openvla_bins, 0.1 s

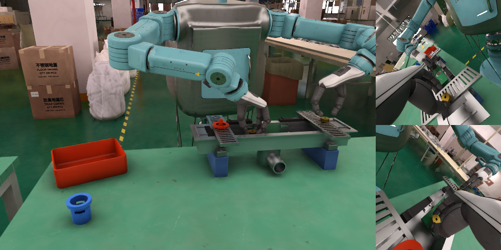R 188 17 861, 6 92 38, 94 -18 30, 17, tips 15 31 124, 21 63 125, 3 62 125. L 409 -42 866, -4 93 36, 99 0 11, 32, tips 15 -23 125, 21 -70 125, 4 -70 125. Base. Camera 438, -1 -93 -36

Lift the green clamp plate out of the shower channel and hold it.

128 128 128 128 128 128 7 128 128 128 128 128 128 128 128 128 128 128 128 128 128 128 86 128 128 128 128 128 128 128 128 128 128 128 128
